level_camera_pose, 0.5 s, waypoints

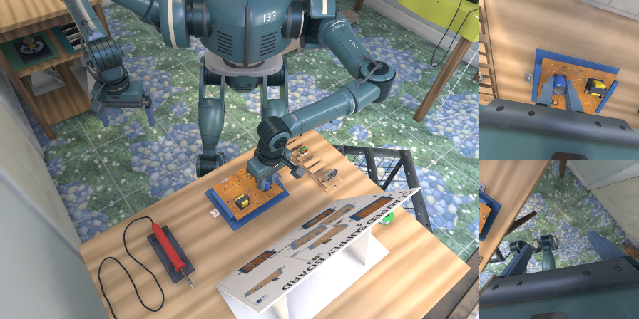R -283 656 618, 0 100 0, -100 0 0, 110. L 85 787 515, 0 100 0, -81 0 -59, 22. Base. Camera 852, 1 80 60, 100 -1 0
R429664405500600500400500500110 L521697379500600500419500441022 B500500500

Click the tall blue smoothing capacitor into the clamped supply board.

L521700379500600500419500441010
